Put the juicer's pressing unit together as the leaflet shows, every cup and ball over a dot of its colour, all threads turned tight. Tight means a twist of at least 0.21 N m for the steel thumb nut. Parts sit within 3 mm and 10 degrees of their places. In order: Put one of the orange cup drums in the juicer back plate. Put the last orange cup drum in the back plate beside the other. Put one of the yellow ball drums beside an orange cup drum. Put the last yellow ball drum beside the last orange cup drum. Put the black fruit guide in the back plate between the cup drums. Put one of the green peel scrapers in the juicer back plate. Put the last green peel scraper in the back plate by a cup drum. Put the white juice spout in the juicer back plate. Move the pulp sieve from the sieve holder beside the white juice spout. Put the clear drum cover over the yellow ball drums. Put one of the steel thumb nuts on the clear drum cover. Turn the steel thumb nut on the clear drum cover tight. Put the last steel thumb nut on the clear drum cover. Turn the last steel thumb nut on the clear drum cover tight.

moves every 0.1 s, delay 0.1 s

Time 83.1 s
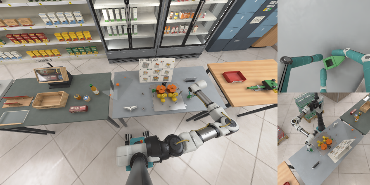C560 R652743374525596510404524514032t500491700i525514700m474514700e635656276

hold
R499498499
hold
R499498499
Rt500487500i494497500m504498500
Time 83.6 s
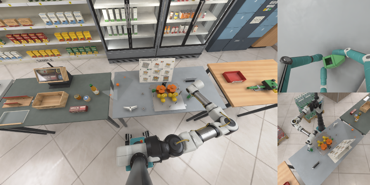C560 R652743374529595509405528514031t500491700i525514700m476513700e635656276

R498498500t500481500i499500500m500501500
R498498501t500481500i502502500m496502500
R497498503m495503500
R497498504
R497497504
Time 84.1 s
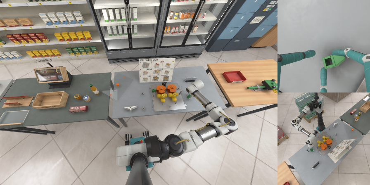C560 R651743375529595509405528514047t500470700i526515700m474515700e635657277

R497497504
R497497503
R497498502
R498498501
hold
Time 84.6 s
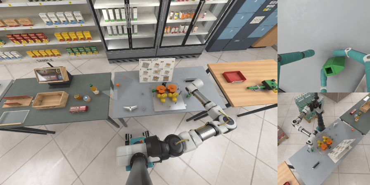C560 R650743377529595509405528514048t500469700i526515700m474515700e634657279

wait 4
R500499499
hold
hold
hold
R499486499500504504500
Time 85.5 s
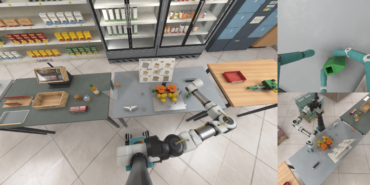C560 R651743377529595509405528514048t500469700i526515700m474515700e634657279

R499475499500509509500
R498470500501520513500
R497473500502529515500
R495481501502537514500
R494487501502541512500
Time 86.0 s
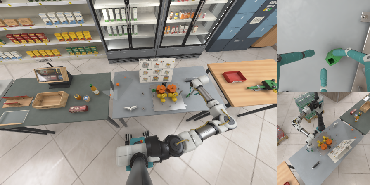C560 R649735377516599506408513538048t500469700i526515700m474515700e634655280

R493492500502543510500
R493495500501543508500
R494496500500542507500
R495497500500540506500
R495497500500533505500e497497509
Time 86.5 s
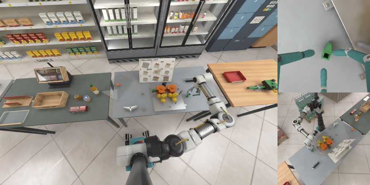C560 R646732378504600501447501585048t500469700i526515700m474515700e632655284

R496498499500524504500e497499507
R497497499500514502500e498499506
hold
hold
hold
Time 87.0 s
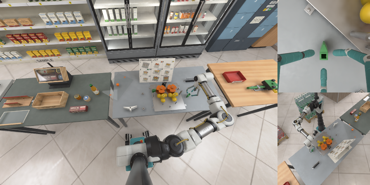C560 R645732378500600500473500596048t500469700i526515700m474515700e631655286

hold
R499507499t500506500i496497500m505497500
R498515499
R498520499t500506500i496497500m505497500
R498519499500499500500t500506500i495498500m505497500
R499512499t500505500i495498500m505497500
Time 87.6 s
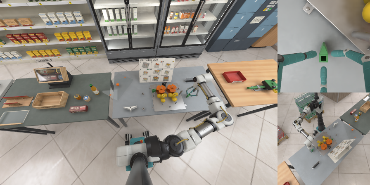C560 R645736378500600500473500596038t500475700i523513700m478512700e631656286

Rt500506500i495498500m505497500
Rt500506500i496497500m505497500
Rt500506500i496497500m505497500
Rt500501500i499499500m501499500
Rt500506498i492495497m508495497
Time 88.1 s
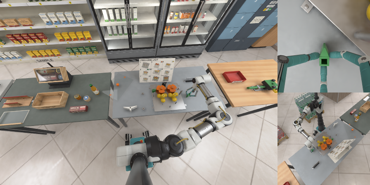C560 R645740378500600500472500596024t500483700i517510700m485509700e631656286

Rt500512495i484491494m515491494
Rt500516494i480488492m520489492
Rm518490492
Ri481487492
R498492499500501500500i481486492m516490493
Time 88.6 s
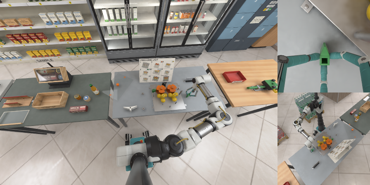C560 R645740378500600500472500596019t500485699i515511699m488507699e631656286

R498482501500503500500m515491494
R493471511500510500500
R485464529500520500500
R472461542500530500500
R457460548500537500500i482485492e471491549
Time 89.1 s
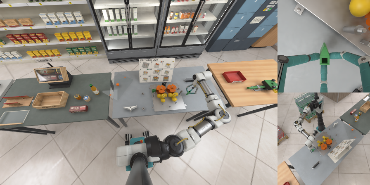C560 R642731384500600500487500599019t500485699i515510699m488507699e629655290

R447463541500538499500e472489544
R443468527500535499500
R451481515500529499500
R466496506501520500500
R481505502500511500500
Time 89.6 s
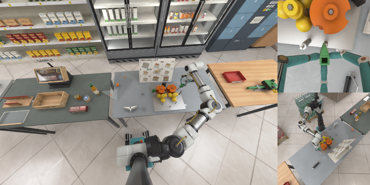C560 R622719399501600500536500593019t500485699i516510699m488507699e621652305

hold
R496501499500502501500
hold
Ri482484491
hold
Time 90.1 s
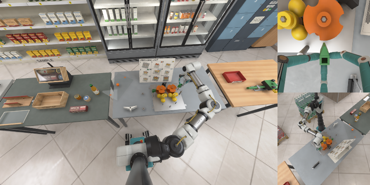C560 R619721399500600500543500590019t500485699i516510699m488507699e620653306

R499499499
R501503498501500503500i483485492m514491494
R503507497501500505500
R503510497
R501511498501500502500
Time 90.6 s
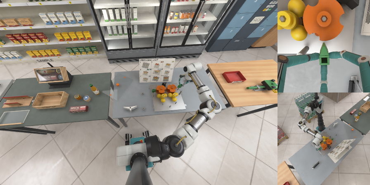C560 R620723399496600500543501590019t500485699i516509699m489507698e620654306

R499511499501500501500
R498511499
R499511498
R499512498t501514495m513491495
R499516498
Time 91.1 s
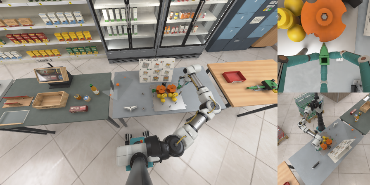C560 R620728399495600501543501590019t500484699i516509699m489507698e621656305

R499521498
R499523498t501515495i482485491m512492495
R499521499
R499514499
hold
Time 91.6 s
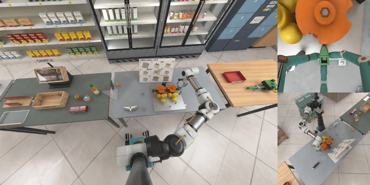C560 R620738399495600501543501590019t500484699i516509699m488507698e620659305

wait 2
R499499498t500507498i491493497m506496498
Rt500499500i500500501m500500501
R499498498i501500500m499500500
Rt500499500i501500500m499501500
R499497499t500498500i501500499m498501499
R499493499t500497500i502501500m498501500
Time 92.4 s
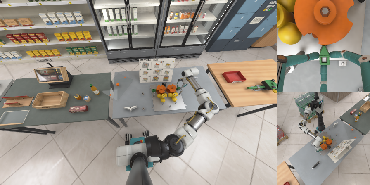C560 R620738399495600501543501590023t500482699i518510699m487508699e620659305

R498482498500499500500t500491500i508505499m491505500e499493503
R496470497500498500500t500489500i509506500m488507501e500489502
R486456493500494500500i506504500e503485496
R473448488501489499500
R455453480501484499500m498501500
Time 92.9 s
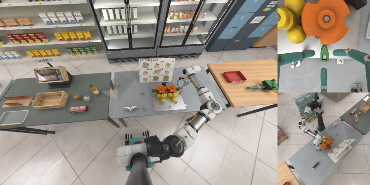C561 R617727398495600501539501592047t500470699i527515699m475515699e621655304

R439465473501480499500
R430481469500479499500
R425492467500478499500
R424499466500478499500e500499500
R424501466500477500500e498499503
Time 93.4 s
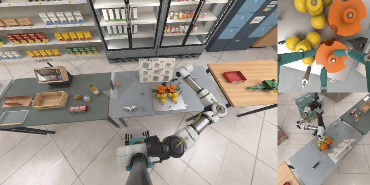C560 R591716387497600502510499599049t500470699i527515699m474516699e624652299

R424502466500477500500e496499506
R424503466500477500500
R424503467500478500500
R424503467500478500500
R424503467500478500500e481502525
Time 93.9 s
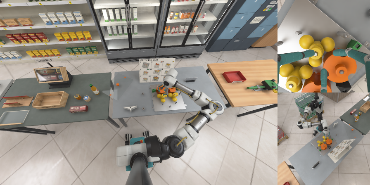C560 R558718373498600501477498597049t500470699i527515699m474516699e622652303

R424502466500477500500e477500528
R424502466500477500500e472499531
R424502466499477499500
R424503467499478499500
R424504467500478500500
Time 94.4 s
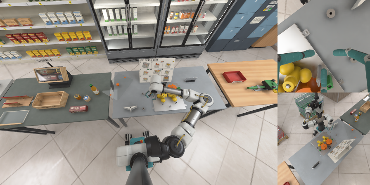C560 R526719359499600501445499584049t500470699i527515699m474516699e610652317

R425503467500478500500
R425503466500478500500e447501534
R424503466500477500500e440500533
R425505467500478500500e435501530
R431512469500479500500e439507524
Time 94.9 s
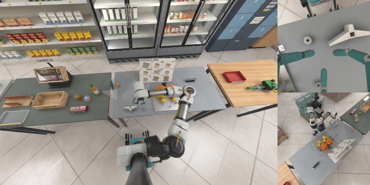C560 R494721346500600500421500561049t500470699i527515699m474516699e587653334

R440520473500481500500
R459526481500486500500
R477527489500492500500
R492519496
R498509498500499501500
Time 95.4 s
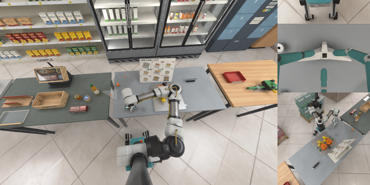C560 R475731337501600500409501542049t500470699i527515699m474516699e566658342

hold
hold
hold
R499507500t500502500i498499500m502499500
R499514500t500504500i496498500m504498500
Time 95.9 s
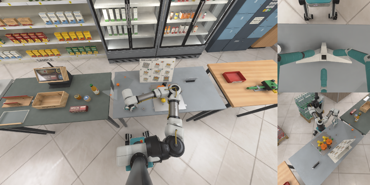C560 R475733337500600500409500542048t500470699i527515699m474515699e566660342

R499519500
R498519499t500504500i497498500m504498500
R499513499t500504500i497498500m503498500
R499506499t500504500i497498500m503497500
Rt500504500i497498500m503498500
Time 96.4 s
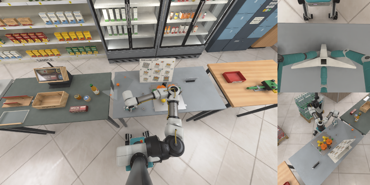C560 R474740337500600500409500542036t500476699i521512699m479512699e566664341

Rt500504500i497498500m504498500
Rt500504500i497498500m504498500
Rt500504500i497498500
Rt500499500i501500500m499500500
Rt500505498i493496498m507496497
Rt500511496i485492495m516491494
Rt500516495i479489493m521488492
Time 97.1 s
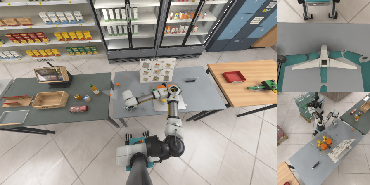C560 R474740338500600500409500542026t500481699i517509699m483510699e566664341

Ri481490493m521488492
R500497499
R502488499i482492493m521487492
R507478499i482493493
R526472500
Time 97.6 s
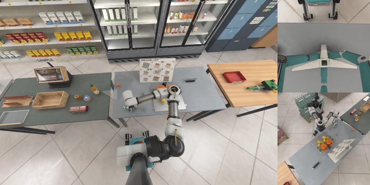C560 R475738338500600500409500542023t500484698i516507698m483510699e566663341

R547471501
R566474502e567482477
R577477502e578483467
R582480502i482494494
R583481503
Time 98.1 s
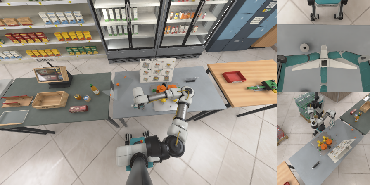C560 R499727339499600500409499542023t500483698i515507698m483510699e587656334

R582482502
R582481502500501499500
R582481502
R582481502t500512496i481494493m521487492
R582481503
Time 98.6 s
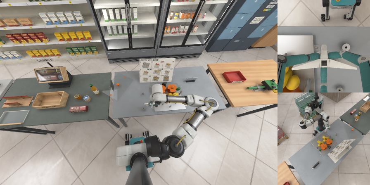C560 R534720340499600501410499543023t500484698i515508698m483510699e617653310

R582481503
R582483503
R582487503
R575501502
R564515501
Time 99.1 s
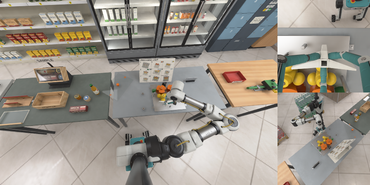C560 R570713342499600500410499543023t500484698i514509698m482510699e634652281

R543526500
R522528500
R507520500i482494494
hold
R499502499
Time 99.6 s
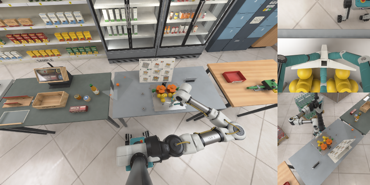C560 R584723342500600500410500543023t500484698i514509698m482510699e637652268

hold
hold
R500502497502499500500
R500506495504497500500
R500509495
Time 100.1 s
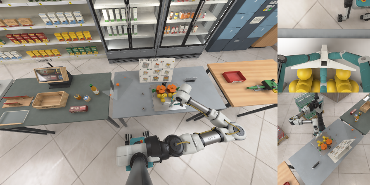C560 R584724342500600501409499542023t500484698i514509698m482510699e638653267

R499510496t499511497i483494494m523488491
R499511498501499500500
R499513499
R499516499
R499520499
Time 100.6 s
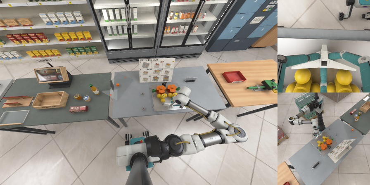C560 R585730342500600504408498540023t500484698i514509698m482510699e638653264

R499521499
R499519499
R499512499
hold
hold
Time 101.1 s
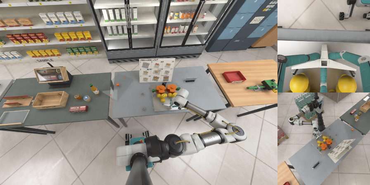C560 R585738342500600504408498540023t500484698i514509698m482510699e638654265

hold
Rt499505498i492497497m512494496
R499499499t500499500i500500501m500500501
Ri501500500m499500500
R499498499t500499500i501501500m499501500
R499497499t500498500i501501499m499501499
R499493499t500497500i502502500m498501500
R499483499499500500500t500494501i505503501m496502500
R499470499t500494501m497502500
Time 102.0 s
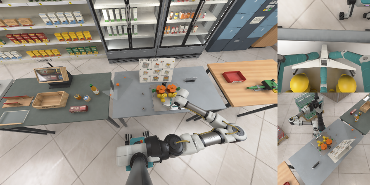C560 R585737342500600504408498540031t500480698i518511698m479512699e638653265

R498455500498500500500i504502501
R498445499497500500500
R498448499
R499458499498500499500t500499500
R499474499i501500500
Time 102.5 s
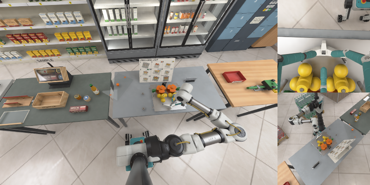C560 R584718342500600501408499540039t500474699i522513699m477513699e638652266

hold
R499495499499500500500
hold
hold
hold
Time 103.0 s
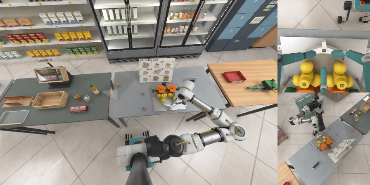C560 R585713342500600500408500540040t500474699i523513699m477513699e637652268

B500498500
B500492500
B501484500
B502476500
B502467500
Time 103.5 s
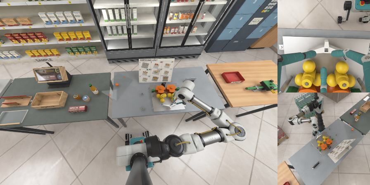C560 R587713342500600500408500540040t500474699i523513699m477513699e639652268

B502460500
B503454500
B504450500
B504445500
B503442500
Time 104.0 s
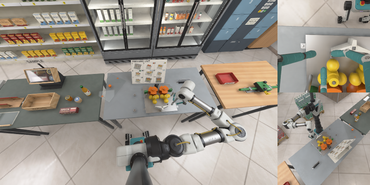C560 R587713342500600500408500540040t500474699i523513699m477513699e637652267

B503440500
B504438500
B504438500
R498499499 B504439500
B504441499
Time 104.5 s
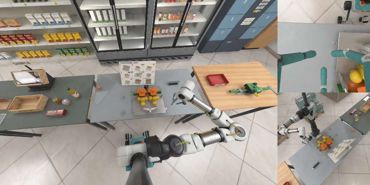C560 R585714342500600500408500540040t500474699i523513699m477513699e635652267

B504445499
B503450500
B503455500
B502460500
B502467500
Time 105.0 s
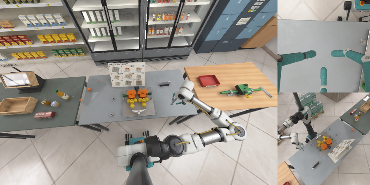C560 R584714342500600500408500540040t500474699i523513699m477513699e634652267

B502475500
B501484500
B500492500
hold
hold
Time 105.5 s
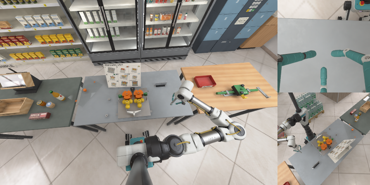C560 R582713341500600500408500540040t500474699i523513699m477513699e634651268

hold
hold
hold
R498501512t500503500i497498500m502499500 B500500500
R494502527t500502499i496498499m503498499
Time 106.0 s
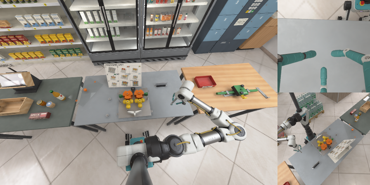C560 R585713342500600500408500540040t500474699i523513699m477513699e638652268

R488504547t500508498i489494497m510494497
R485505562t500499500i499500500m500500501
R482506573501501500500t500504500i494497499m505497499
R481506578t500498502i505503502m497502502e468508566
R480507580e463507565
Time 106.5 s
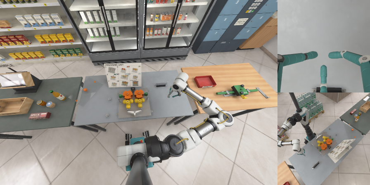C560 R579716365500600499409500540027t500479698i515509698m483510698e631654287

R481506580501501499500t500498501e458505563
R481507580e452505562
R481506579e448504558
R482508574502501500500e446504553
R484510565e447503546
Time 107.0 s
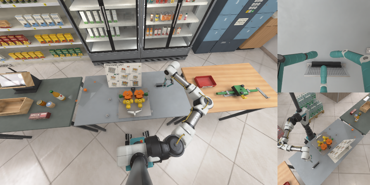C560 R572719400500600499409500541033t500477700i520512700m481511700e613656315

R489513546
R494516526
R498512510
R500506503
hold
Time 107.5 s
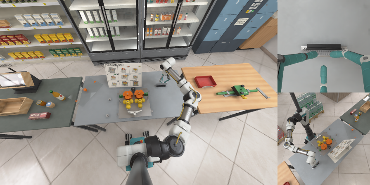C561 R569725415499600500409500542033t500477700i520512700m481511700e598658327

hold
hold
R498506497t500503500i497498500m503499500
R498514496t500506500i496497500m505497500
R498520497i495497500
R498519498t500505500i495497500m504497500
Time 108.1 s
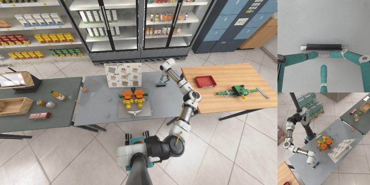C561 R569728415500600500409500542028t500480700i518510700m483510700e598660327

R499512498t500505500i495498500m504497500
R499505498t500505500i495498500m504497500
Rt500505500i495497500m505498500
Rt500505500i496497500m505498500
Rt500505500i496497500m505498500
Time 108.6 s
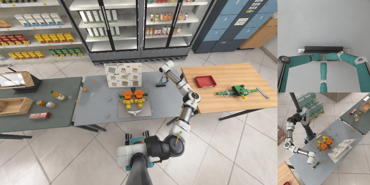C561 R569733415500600500409500542011t500488700i510506700m489506700e598662327

Rt500506500i495497500m501499500
Rt500506500
Rt500502499i498499499m503498499
Rt500507496i491495495m512493495
Rt500513493i483490491m520488491
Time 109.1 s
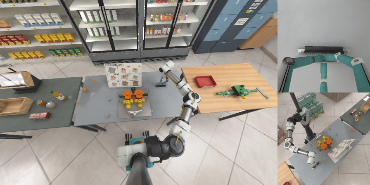C561 R569733415500600500409499542004t500494700i506503700m491506700e598662327

Rt500518492i478488489m525486488
hold
hold
R499488499
R498476498
R495458495
